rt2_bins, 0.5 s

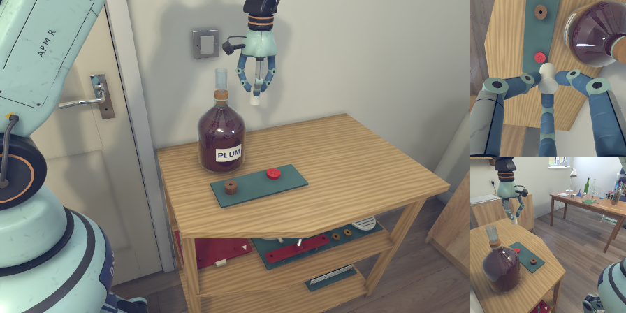R 513 205 319, 0 -1 -100, 34 94 -1, 21, tips 0 -18 146, 16 10 146, -16 9 146. Base. Camera 186 -448 628, 31 74 -59, 93 -37 2

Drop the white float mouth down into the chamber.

0 102 195 180 128 128 128 243 128 128 128 128 128 128 128 128 128 128 128 128
